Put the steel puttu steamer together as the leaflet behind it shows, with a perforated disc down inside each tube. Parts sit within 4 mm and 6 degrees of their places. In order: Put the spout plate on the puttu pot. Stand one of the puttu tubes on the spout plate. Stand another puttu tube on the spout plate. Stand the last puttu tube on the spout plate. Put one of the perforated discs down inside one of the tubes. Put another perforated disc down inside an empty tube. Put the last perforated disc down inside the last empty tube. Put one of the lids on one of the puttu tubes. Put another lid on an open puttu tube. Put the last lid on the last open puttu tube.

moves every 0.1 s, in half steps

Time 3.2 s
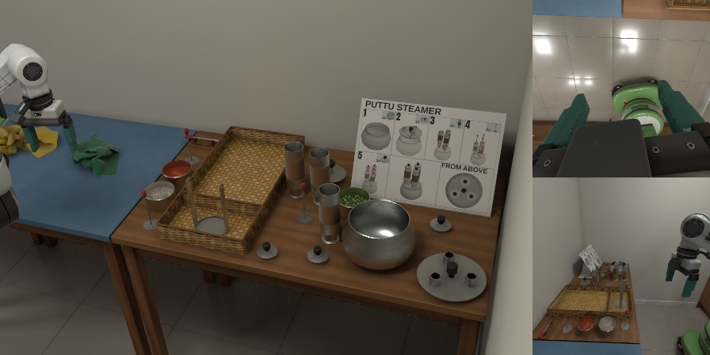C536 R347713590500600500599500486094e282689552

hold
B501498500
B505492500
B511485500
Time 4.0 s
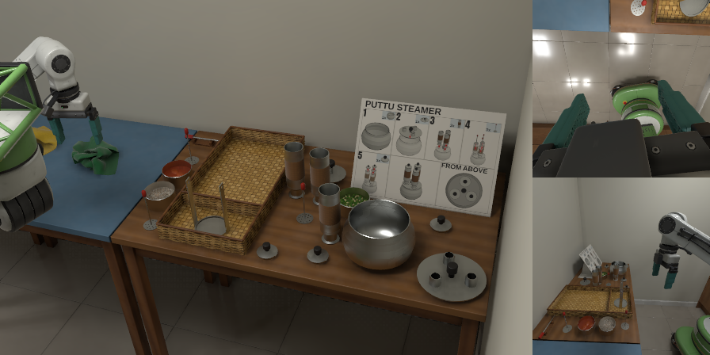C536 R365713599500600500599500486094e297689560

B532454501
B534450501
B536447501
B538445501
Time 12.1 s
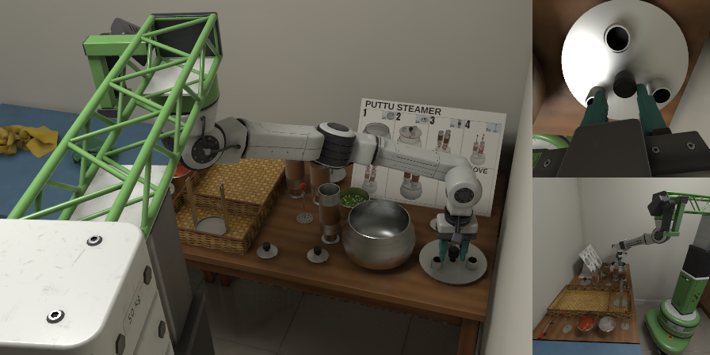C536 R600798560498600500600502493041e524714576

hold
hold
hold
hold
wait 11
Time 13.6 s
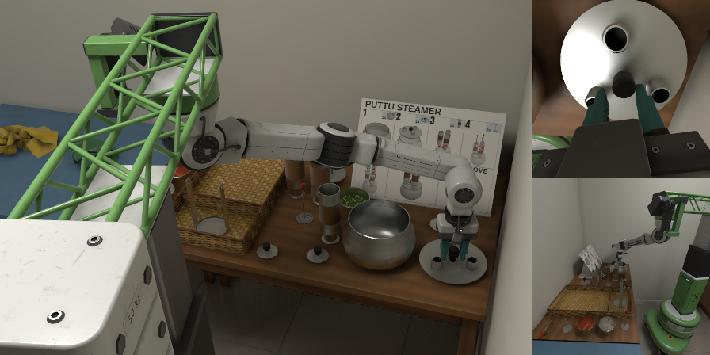C536 R600798560498600500600502492038e524714576

hold
hold
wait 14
R500498500501498496510e495494513
R500480500501498496512e496486522
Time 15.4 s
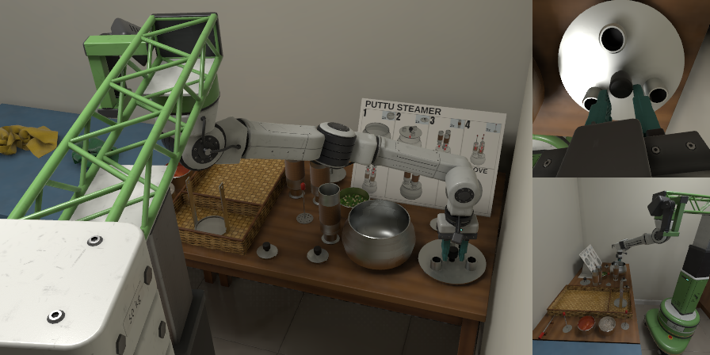C536 R600798560499600500600501492026e524713576

R503464508e495480524
R506462517
R509478522
R507492520
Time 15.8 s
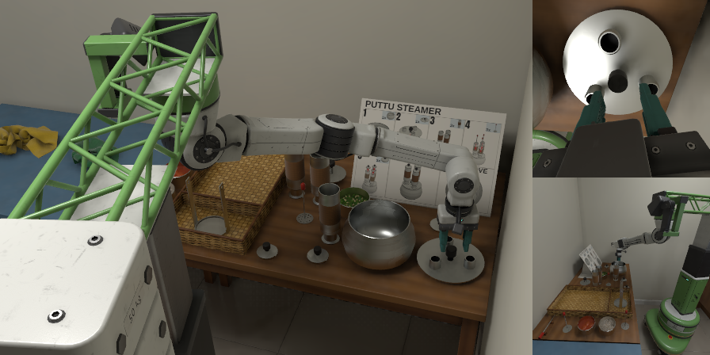C536 R601792563500600501600500493049e524710580

hold
R501500503
hold
hold
R494518504
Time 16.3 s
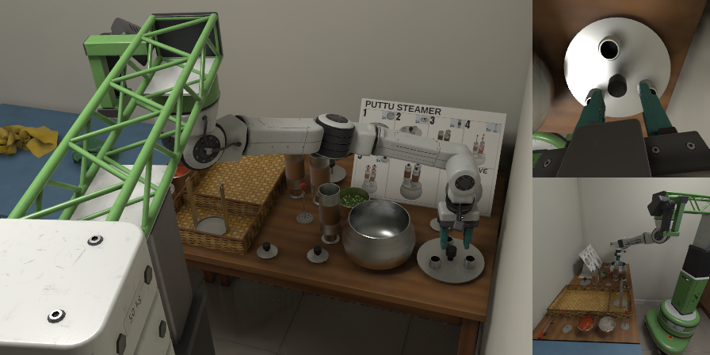C536 R602792564500600501600500493049e524710580

R490536509498500499460
R493542508498500499460
R499534504500500500460
R499522497
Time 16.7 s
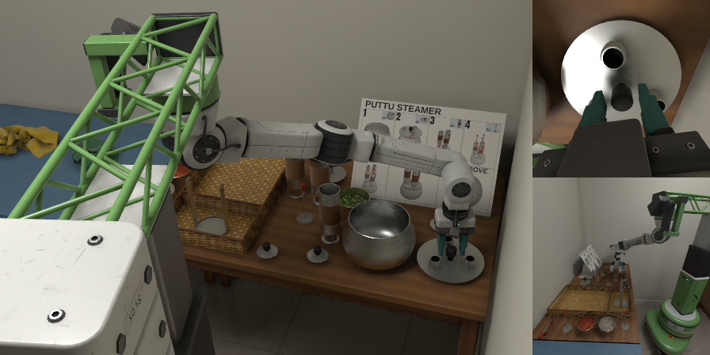C536 R600800565500600500600500493040e523714578

R500508500500500500460
hold
hold
hold
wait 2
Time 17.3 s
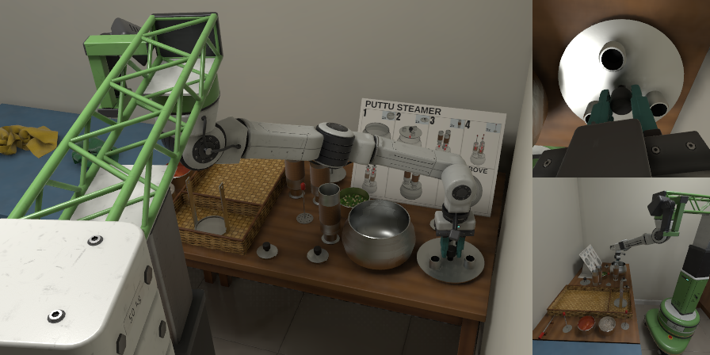C536 R600801565500600500600500493028e523714577

R500472500
R500444500500502500500
R502410501500506500500e495456541
R501392498500510500500e496444544
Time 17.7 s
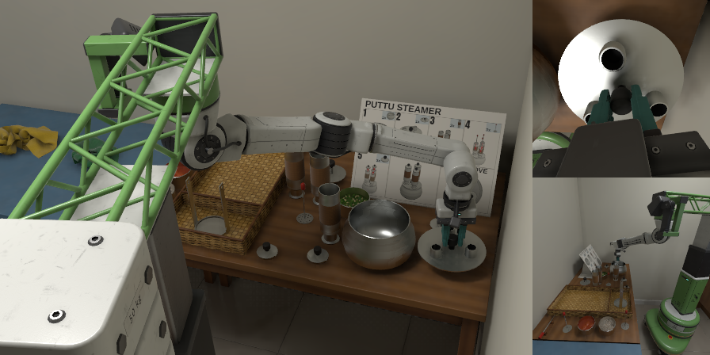C536 R601788566500600500600500490028e523710582

R497382501500512500500e494436545
R491382501500512500500
R479386505500510500500
R464392510500510500500
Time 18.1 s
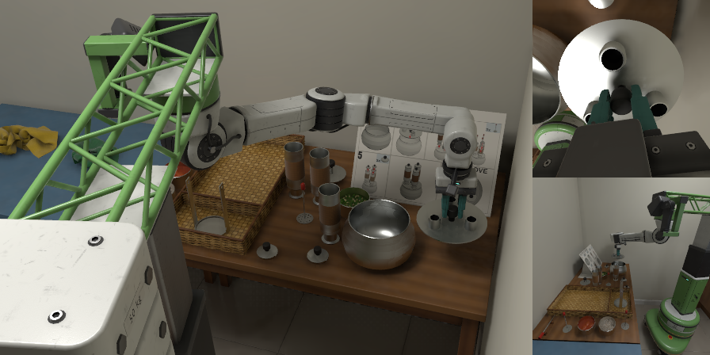C536 R597764566501600500598499482028e520697592

R440410518499512502500
R419432523499512502500e441470572
R402464527499510502500e427484575
R394492531500510500500e417496573
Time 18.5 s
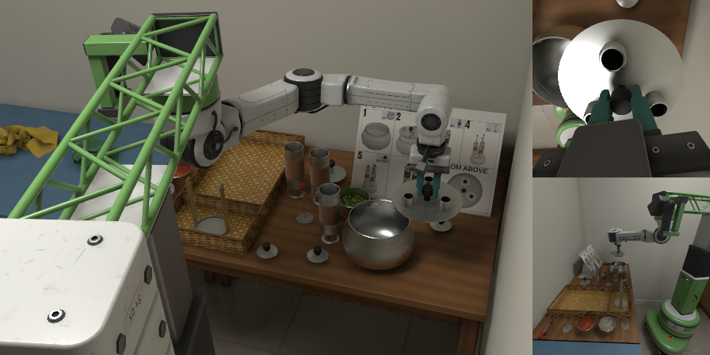C536 R580752571500600500597500474028e508691607

R392518532499512502500e411514565
R394532531499512502500e410520556
R407540525499510502500
R422542520500508500500
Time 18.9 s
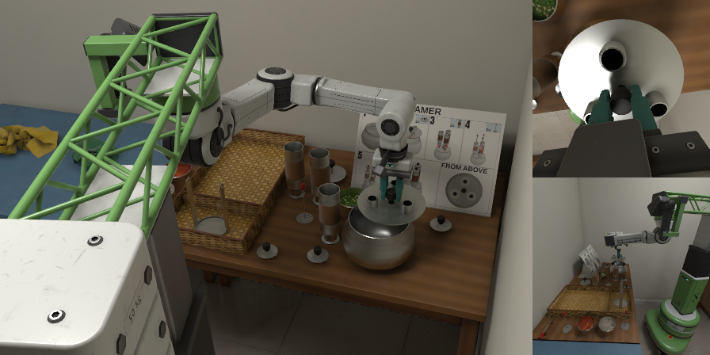C536 R561758577500600500594500467028e490695619

R448538513500506500500
R471530508
R489516502
hold
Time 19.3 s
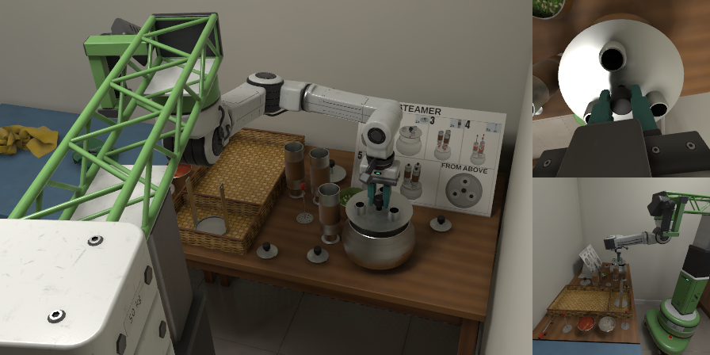C536 R554765579500600500594500465028e483699621

hold
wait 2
R500508500
R500518500
R501524498
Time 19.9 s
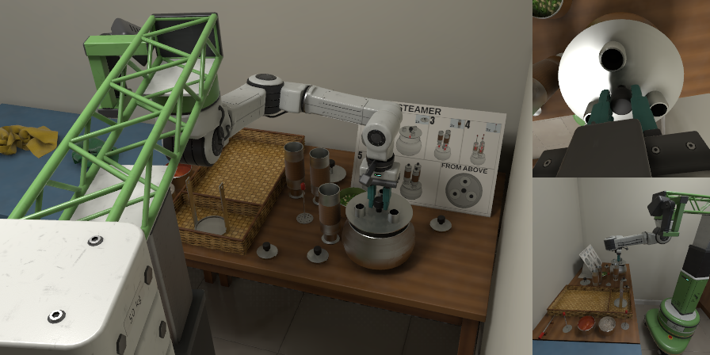C536 R554766579500600500594500465028e483701621

R500522500e503506497
R500520500
R500516500
hold
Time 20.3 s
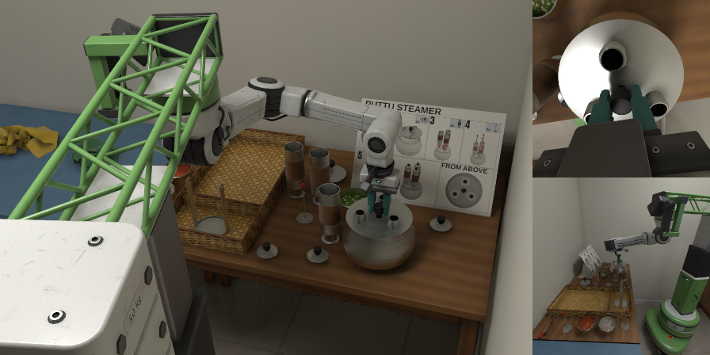C536 R554771579500600500594500465028e483702620

R500500500
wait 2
R500500500500500500513
R500498500
hold
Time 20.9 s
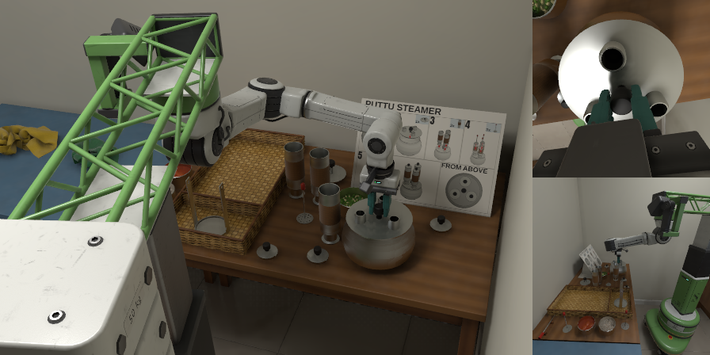C536 R554772579500600500594500465028e483703620

R500494500
R500486500
R498474499
R497458503
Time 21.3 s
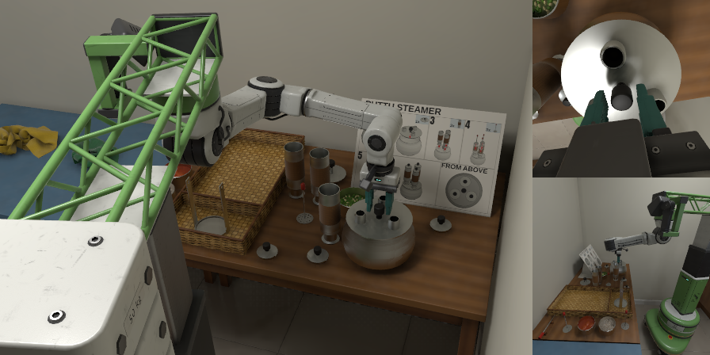C536 R554769579500600500594500465041e483701621

R492446514500496500539
R479448539500488500500e467470520
R463458565500482500500e443468528
R452468582499480502500
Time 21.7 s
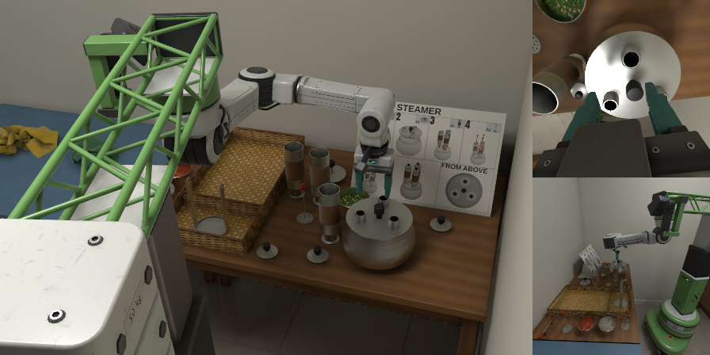C536 R551760585500600500595500470063e476695625

R448476587499480502500
R447478589500480500500
R446480591500478500500e419486516
R448480592500478500500e425482512
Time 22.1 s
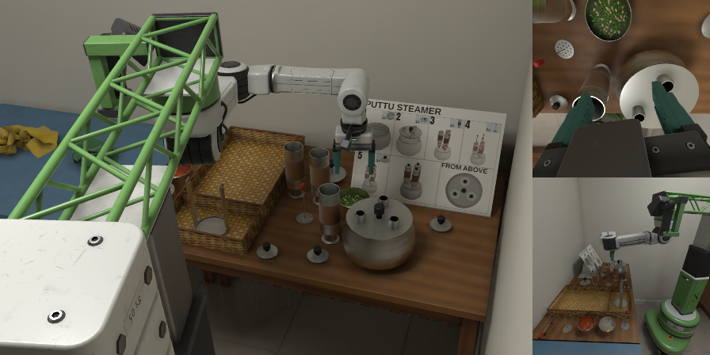C536 R540755603500600500599500485080e459693629

R448480592500478500500e431482508
R447480589500478500500
R447480589500478500500
R449486590502480501500
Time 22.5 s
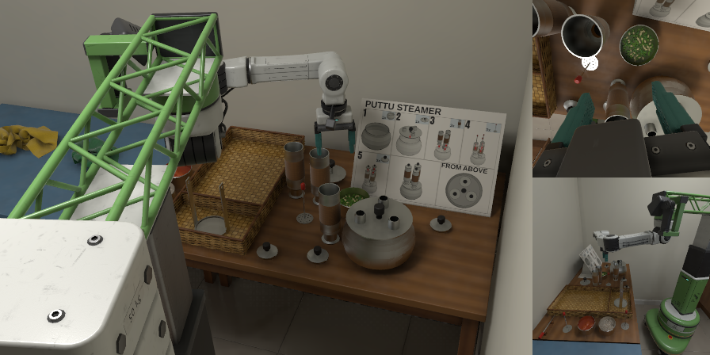C536 R527750625501600499600499503080e445690630

R450494586502480501500e451488499
R459512570500484500500
R470528551500488500500
R486534527
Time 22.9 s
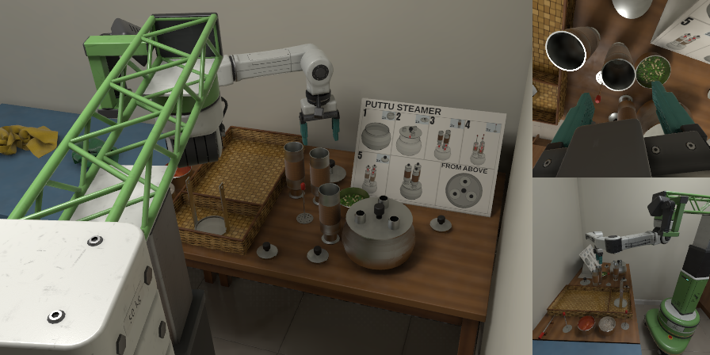C536 R519752640500600500599500515080e437690630

R495530509
R500518500
hold
hold
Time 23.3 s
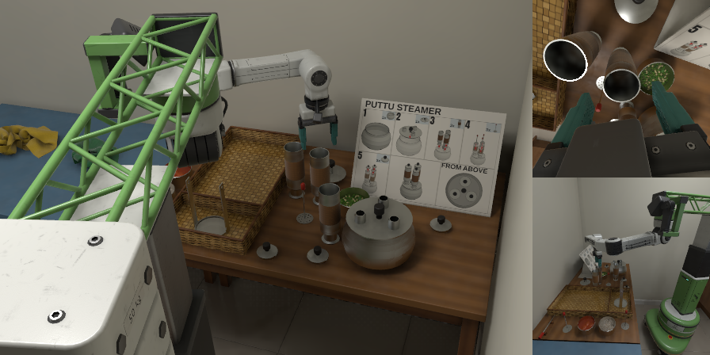C536 R518756641500600500599500516080e436693629

hold
hold
R500522500
R500548500
R501566498e508534495
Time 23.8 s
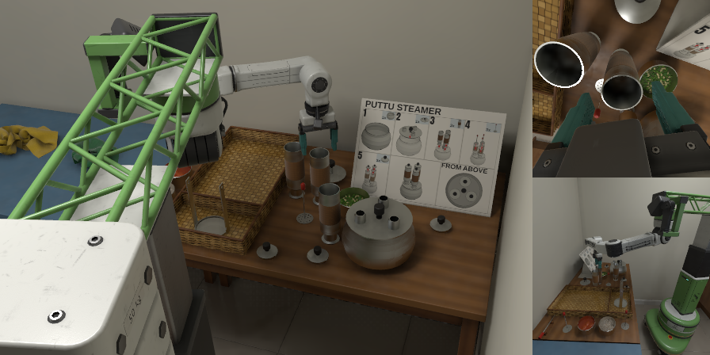C536 R518763641500600500599500516080e436696629

R501566498500498500460e507530494
R499554497500498500460
R498536499500500500460
R500518500500500500460
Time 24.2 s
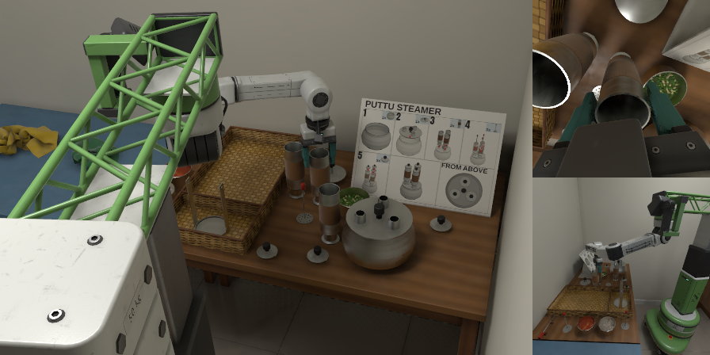C536 R518773641500600500599500516063e437701628

R500504500500500500460
R500498500500500500460
R500498500500500500490
R500498500500500500490
R501498498500500500490
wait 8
R500496500
hold
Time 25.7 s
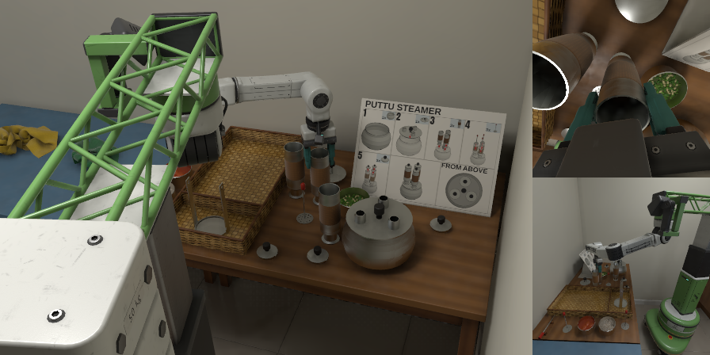C536 R518773641500600500599500516059e438702627

R500498500
hold
hold
R501472498
R501444496
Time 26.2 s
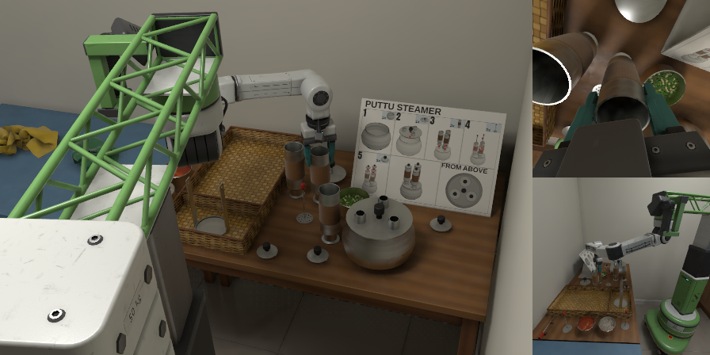C536 R518770641500600500599500516059e437701628

R505414491e500452511
R511398483e504440512
R518392470
R526398459
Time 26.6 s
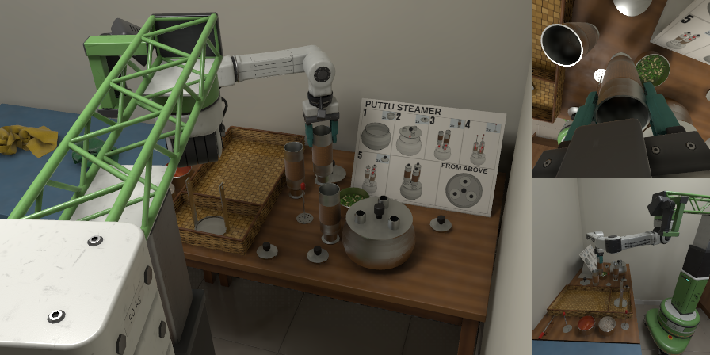C536 R520752637500600500599500516059e438690630

R536410443
R543422431e543456505
R547436420
R551446415
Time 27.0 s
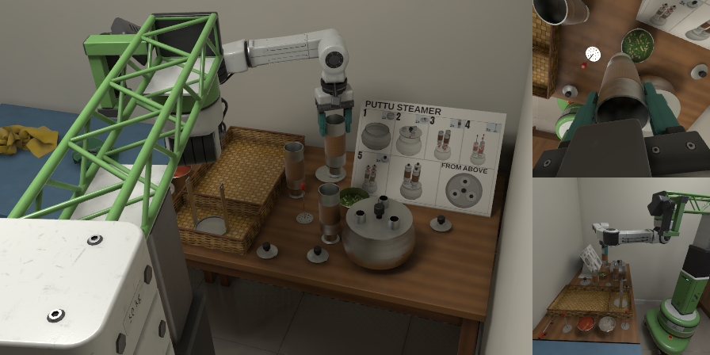C536 R530733621500600500599500516059e447681631

R555458410
R556466408
R559472407
R559476405
